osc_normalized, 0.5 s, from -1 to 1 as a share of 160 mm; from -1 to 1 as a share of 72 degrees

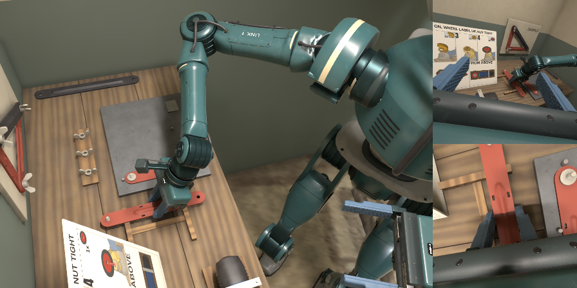R 441 -394 847, 35 -23 -91, -56 -83 0, 34. L 400 -17 1139, 44 -89 -9, -90 -44 4, 110. Base. Camera 738 -83 1679, -52 -30 -80, -60 79 9

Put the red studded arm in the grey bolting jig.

[-0.037, -0.011, 0.202, 0.000, 0.003, -0.035, 1.00, 0.000, 0.000, 0.000, 0.000, 0.000, 0.000, -1.00, 0.000, 0.000, 0.000]
